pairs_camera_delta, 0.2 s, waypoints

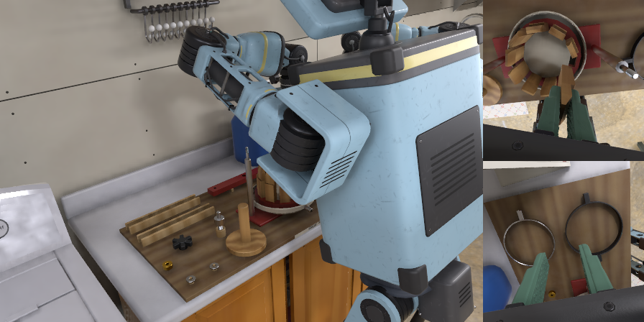R 387 -217 1415, 8 91 41, 63 27 -73, 38. L 154 -104 1194, 7 91 42, 95 -19 26, 10. Base. Camera 679, -8 -91 -42

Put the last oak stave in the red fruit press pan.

R: position x=+0 y=+0 z=+0 rotation rx=+0.0 ry=+0.0 rz=+0.1 | L: position x=+23 y=+39 z=+23 rotation rx=+0.2 ry=-1.7 rz=-1.2 grip=-10 | base forward=+0 left=+0 turn_left=+0.0
